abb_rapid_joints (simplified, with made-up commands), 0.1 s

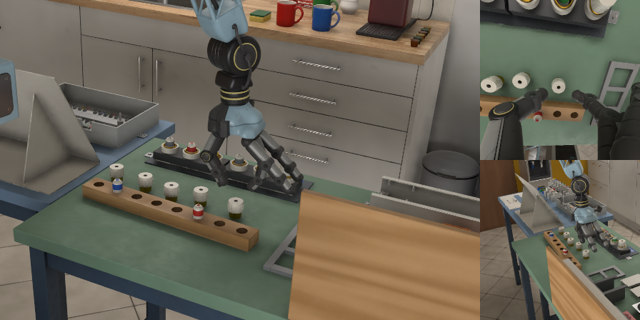R joints 2 62 -12 99 19 20 55, 713 -153 89, 2 -8 -100, 16 -98 8, 44, tips 0 -35 176, 30 125 157, 0 33 178, -30 124 157. Torso joints 785. Camera -410 -792 742, 79 45 -43, 51 -86 5
MoveAbsJ [2.4,61.6,-11.9,98.5,18.7,19.5,55.1], v10, fine, tool0;
g_MoveTo 44.5;
Set_thumb [0.0,-34.6,175.5];
Set_index [30.3,124.8,156.6];
Set_middle [0.0,33.2,178.3];
Set_ring [-30.3,124.2,157.4];
Set_torso [784.6];

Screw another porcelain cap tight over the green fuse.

MoveAbsJ [2.9,62.0,-11.3,98.8,18.2,18.6,54.0], v60, fine, tool0;
g_MoveTo 44.7;
Set_thumb [0.0,-34.7,175.4];
Set_index [30.3,124.1,156.8];
Set_middle [0.0,32.5,178.2];
Set_ring [-30.3,124.4,157.2];
